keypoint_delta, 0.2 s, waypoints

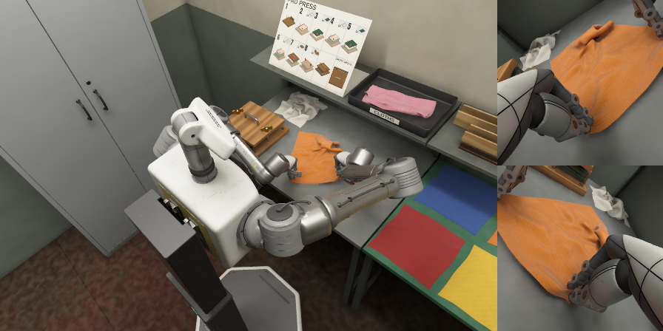R 244 1241 955, 0 100 0, -31 0 95, 0, tips 17 40 135, 26 52 135, 4 51 135, -11 46 60. L 27 1238 960, -1 100 0, -37 0 -93, 0, tips 18 -46 135, 27 -52 135, 9 -54 136, -11 -47 60. Base. Camera 2050, -10 76 64, 99 14 0

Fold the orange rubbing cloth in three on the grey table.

R500475492500500500502500500t503523491i496490496m501493496r500499501 L501479500499500500500500500t502478491i496509496m497511493r500500500 B500500500
